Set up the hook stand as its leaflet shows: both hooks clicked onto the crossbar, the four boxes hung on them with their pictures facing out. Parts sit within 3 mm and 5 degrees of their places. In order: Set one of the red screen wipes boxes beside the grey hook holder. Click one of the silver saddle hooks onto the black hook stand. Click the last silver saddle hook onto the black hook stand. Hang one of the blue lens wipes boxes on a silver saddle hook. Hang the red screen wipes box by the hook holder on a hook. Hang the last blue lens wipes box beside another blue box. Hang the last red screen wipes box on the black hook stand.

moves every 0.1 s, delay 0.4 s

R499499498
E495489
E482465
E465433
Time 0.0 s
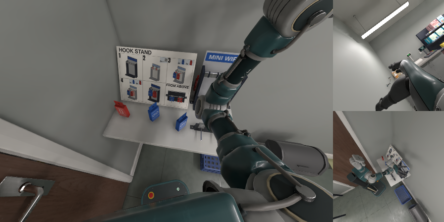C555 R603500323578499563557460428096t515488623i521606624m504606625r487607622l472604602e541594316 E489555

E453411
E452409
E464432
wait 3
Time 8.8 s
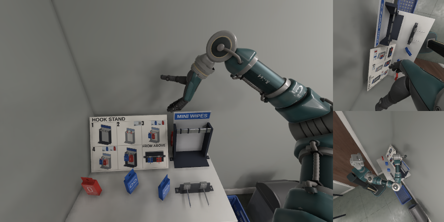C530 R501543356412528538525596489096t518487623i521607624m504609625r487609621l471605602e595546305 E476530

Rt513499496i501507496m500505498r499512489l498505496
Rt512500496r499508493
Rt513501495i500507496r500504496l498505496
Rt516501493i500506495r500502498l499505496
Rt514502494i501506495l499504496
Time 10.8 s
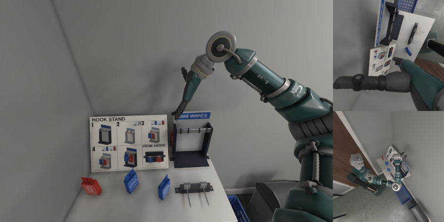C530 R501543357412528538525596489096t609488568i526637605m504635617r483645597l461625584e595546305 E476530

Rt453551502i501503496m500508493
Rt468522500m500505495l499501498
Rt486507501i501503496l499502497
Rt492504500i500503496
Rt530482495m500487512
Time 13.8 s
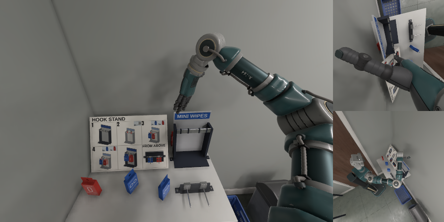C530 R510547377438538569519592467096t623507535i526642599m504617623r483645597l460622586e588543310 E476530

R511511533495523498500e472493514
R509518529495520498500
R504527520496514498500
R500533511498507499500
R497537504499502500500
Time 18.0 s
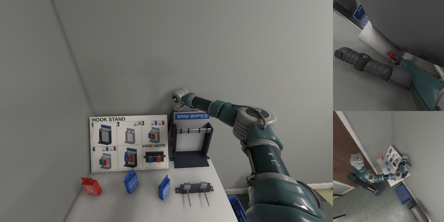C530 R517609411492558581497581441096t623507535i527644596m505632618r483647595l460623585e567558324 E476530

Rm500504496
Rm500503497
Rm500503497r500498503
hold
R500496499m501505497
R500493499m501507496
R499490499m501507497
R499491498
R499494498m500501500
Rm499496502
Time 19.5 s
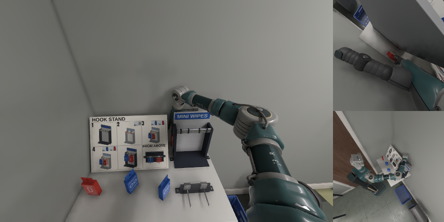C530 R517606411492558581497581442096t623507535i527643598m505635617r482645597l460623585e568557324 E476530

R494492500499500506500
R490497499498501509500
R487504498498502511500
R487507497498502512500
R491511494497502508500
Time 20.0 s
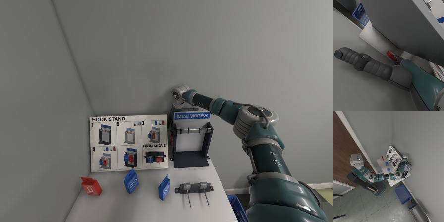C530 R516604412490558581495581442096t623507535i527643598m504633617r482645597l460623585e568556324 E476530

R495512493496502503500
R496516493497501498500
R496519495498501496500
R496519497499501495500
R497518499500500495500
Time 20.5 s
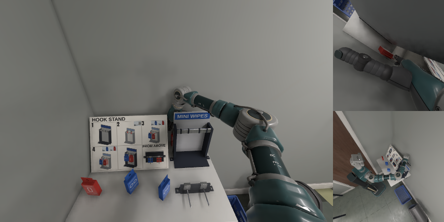C530 R511608411484560579480576438096t623507535i527643598m504633617r482645597l460623585e568559324 E476530

R497516499500500495500
R499512499500500496500
R500505499500500496500
R502501500501500495500e493496501
R503498500502500494500
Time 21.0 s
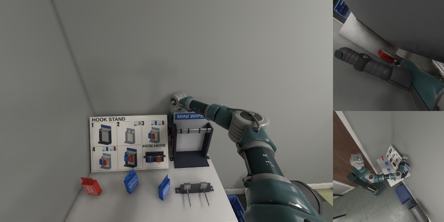C530 R510617410489563577485576436096t623507535i527643598m504633617r482645597l460623585e565562325 E476530

R504497500502500494500
R505497500502500494500
R506497501503501493500
R505497501503501493500
R504498501502500494500
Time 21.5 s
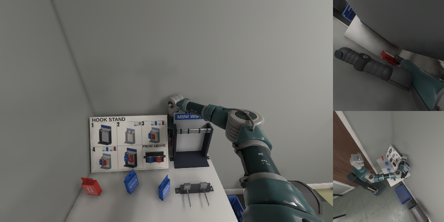C530 R510620410494562578491577437096t623507535i527643597m504633617r482645597l460623585e562561326 E476530

R503498500501500496500
hold
R500499498
hold
hold
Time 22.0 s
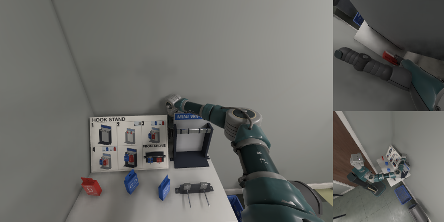C530 R514619412501560580500580440096t623507535i527643597m504633617r482645597l460623585e561560327 E476530

R506499498
R512499498
R517499499
R516499499499500500500
R517499499499501500500
R517499498
R519499498
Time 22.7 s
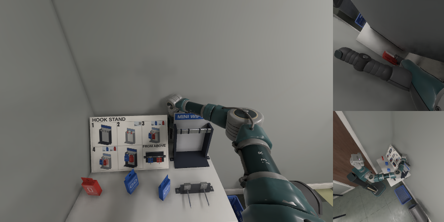C530 R516619411502559580500580441096t623507535i527644597m504633617r482645597l460623585e562560326 E476530

R520499498499500500500
R521499498
R521500499498500499500
R521500498
R520499498499501500500
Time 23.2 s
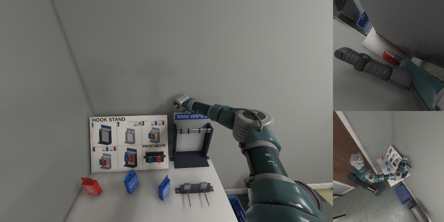C530 R525619411503560580500580440096t623507535i527644597m504633617r482645597l460623585e568560324 E476530

R519499498499501500500
R519499498499501500500
R517500498499502499500
R517499498
R515499498499502499500
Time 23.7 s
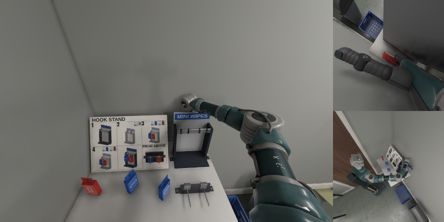C530 R536619411503562578500578438096t623507535i527644597m504633617r482645597l460623585e573560322 E476530

R515499497499502500500
R514499497499503500500
R512499498
R506499498500501499500
hold
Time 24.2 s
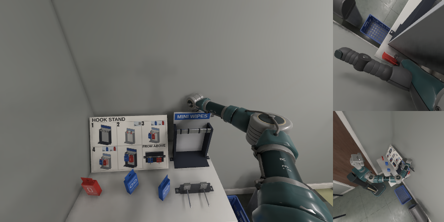C530 R545619411506564577499577436096t623507535i527644597m504633617r482645597l460623585e577561320 E476530

hold
hold
R497494497500499500500
R494487496500498500500
R495477496501498501500
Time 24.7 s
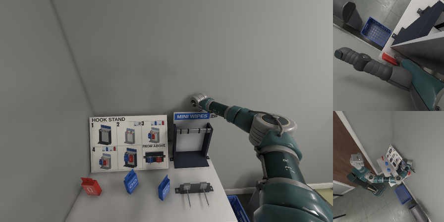C530 R550619411508564576497577436096t623507535i527644597m504633617r482645597l460623585e578561319 E476530

R498470497501497501500
R500465498501497501500
R503464498501497501500
R516471497502497501500
R531480496502497502500
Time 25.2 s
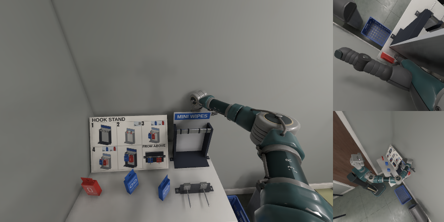C530 R548613410506564577498577436096t623507535i527644597m504633617r482645597l460623585e579559318 E476530

R544490496502497502500
R549494496503497503500e523500483
R551498495503497503500
R550498492503497503500
R544500481504496505500
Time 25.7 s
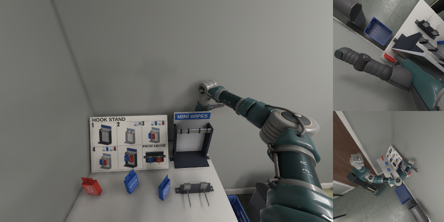C530 R556600409500562578500578438096t623507535i527644597m504633617r482645597l460623585e584556315 E476530

R536503468505495507500
R523507454505494509500
R511509447505494509500
R504510446505494509500
R502510450505495509500
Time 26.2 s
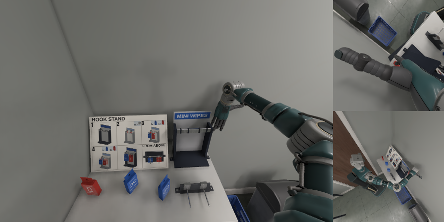C530 R580599404491557581498582442096t623507535i527644597m504633617r482645597l460623585e597557304 E476530

R501507461504496508500
R500505473502497505500
R499502486
R499501495500499501500
hold
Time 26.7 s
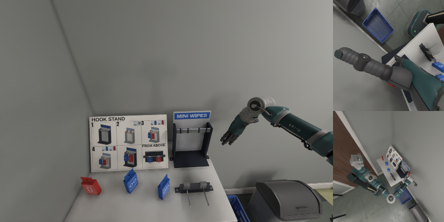C530 R585603381475547585490586449096t623507535i527644597m504633617r482645597l460623585e615564277 E476530

hold
hold
Rt499498505i499499501m500499501
Rt490488531i496491509m499482506r501491509l500499501
Rt469480557i492478518m499438502r502455523l502480515
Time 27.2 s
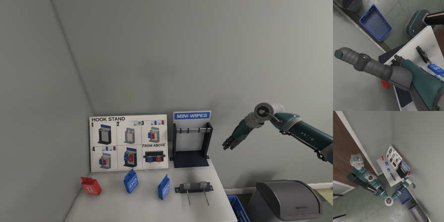C530 R585604376472545585488586450096t623507535i527644597m504633617r482645597l460623585e617566269 E476530

Rt441481567i491470520m501419473r506411506l511439515
Rt416491554i493475513m503438452r507411461l517421484
Rt430501530m502475459r505447451l513444460
Ri499497501m501495481l510481462
Rm500499494l504498483
Rt490502501r500500494l501500495
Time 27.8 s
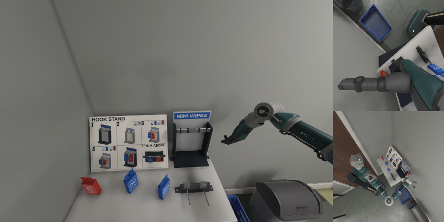C530 R585604376472545585488586450093t591486593i518618618m504569616r485592620l465595603e617566270 E476530

R499500499502499498500t493506502i500494501l501500498
R498500499506498496500t495511502i500488501
R498502499510498492500t499511501i500490500
R498503500514497489500t500511500i500494498e503504486
R498503500516496487500i500493499
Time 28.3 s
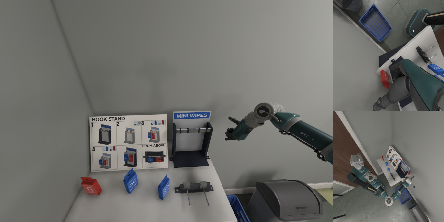C530 R585604376472545585488586450071t520487623i515603625m506543574r490540570l479539561e617566270 E476530

R498503501517495486500i500489500
R497504501517495486500t500504498i500487500
R497504501517494485500t500509500i500488500
R497504501516493485500t500512500i500488500e502503489
R498504502516492485500t500512500i500488500e501504492
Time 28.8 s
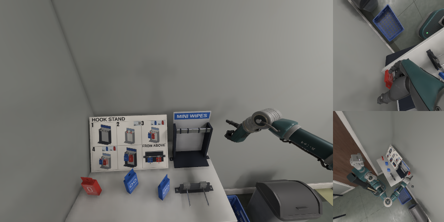C530 R584605377473533591503594467047t516503626i515588625m506543574r490540567l479539560e619567265 E476530

R498504503515491484500t500510500i500495500e501502494
R498504503514491484500t500510500i500495500e500502497
R498503503514490484500t500510500e500503497
R498503503513489484500t500502499i500495499
R499504503512489484500t501514496i503483495m500500498r500501498l500500498
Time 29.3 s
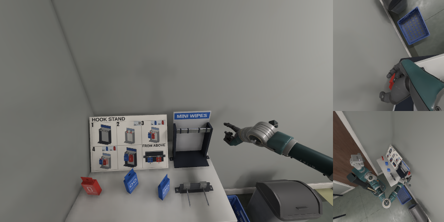C530 R583606379469514594530595496025t515515624i515568626m506543574r490540567l479539560e620568260 E476530

R499504504512489484500t500504500i499500500m500501500r500500499l499500500
R499503504512488484500t499501501i499505501m500500501l500500501
R499502504512488484500t499497501i499505501m500500501l500500501e499516496
R499502504511488484500t499500501i499503501e497526496
R499502505511487484500e496527497
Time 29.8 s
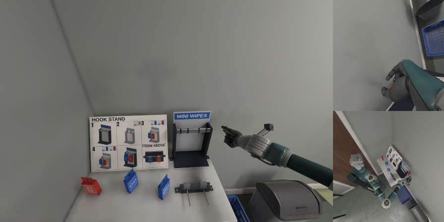C530 R582608380454503589553581525008t516528623i516558624m506543573r490540566l479539559e620569258 E476530

R499502505510486484500e497519499
R499503505509485484500i500501500e498509503
R498503505509485485500
R498502505509485485500
R498503505508484485500
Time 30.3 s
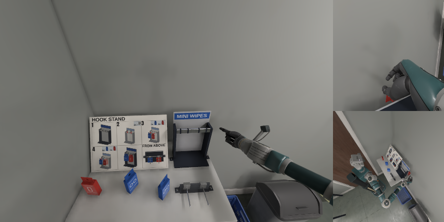C530 R581610383436501577564557552008t515530625i515562625m506544574r490540566l478539560e619578257 E476530

R498502505508484486500e499485520
R497503506507483487500e498481525
R497502506507483487500e497476527
R497502506507482487500e495477530
R497502506507482487500e492480533
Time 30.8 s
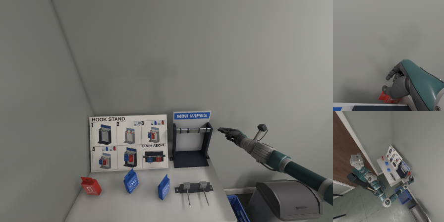C530 R580612385420510559559530575007t515531625i515563625m506544574r490540566l478539560e618579260 E476530

R494503508506483488500e489485535
R490504511505485490500
R485506514503489493500
R482506516502494496500
R481506515501497498500e485498526
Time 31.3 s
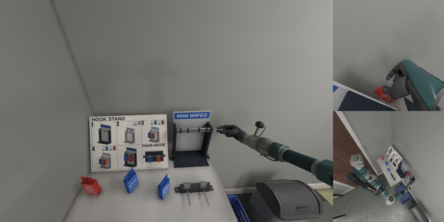C530 R578614387409524534537508593007t515531625i515563625m506544574r490540566l478539560e616569273 E476530

R483506513e487501521
R488504508e490502514
R493501503e494500507
Re497500503
hold
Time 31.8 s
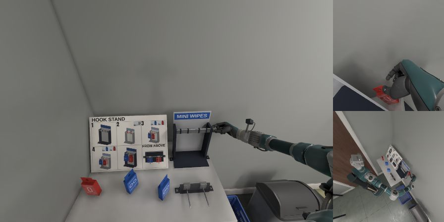C530 R571618394408533520521499598007t515531625i515563625m506544574r490540566l478539560e609565289 E476530

hold
R495504498
R489509496499500500500
R485511496
R486509497
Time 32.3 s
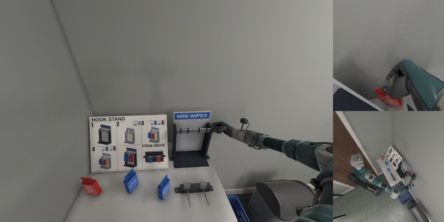C530 R568619397408533520521499598007t515531625i515563625m506544574r490540566l478539560e607565292 E476530

R487508498
R487507498
R487506498
R489504499
R493502499
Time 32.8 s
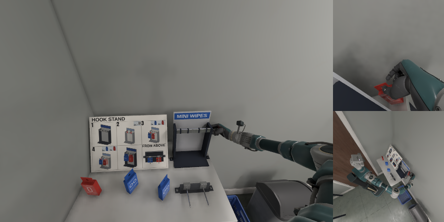C530 R564623396408533520521500598007t515531625i515563625m506544574r490540566l478539560e606566293 E476530

hold
hold
hold
hold
hold
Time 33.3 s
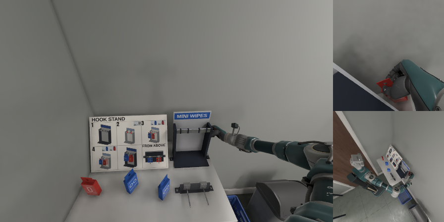C530 R559626396408533520521500598007t515531625i515563625m506544574r490540566l478539560e605567295 E476530

R500498499
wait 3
Rt500506500i500495500
hold
Rt500506500i500495500
Rt500506500i500495500
Rt500506500i500495500
Rt500506500i501494500
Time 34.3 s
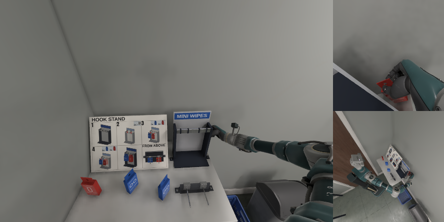C530 R559626396408533520521500598003t515533625i515560626m506543574r490540566l478539560e605567295 E476530

Rt501508497i501493497
Rt502518492i503483492m500500497r500501498l501500498
Rt503527487i505475487r500500497
Rt503528486i505473486m500500497r500500497l501501497
Rt504527487m500500497r500500497
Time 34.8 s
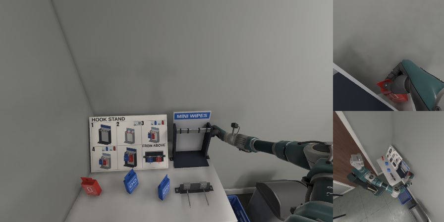C530 R559626396408533520521500598000t515540625i516554626m506543574r490540566l478539560e605567295 E476530

R499498498m500500497r500500497l501500498
R500494498m500500497r500500497l500500498
R501490497m500500497r500500497l500500498
R502489497
R502490497m500500497r500501497l500501498
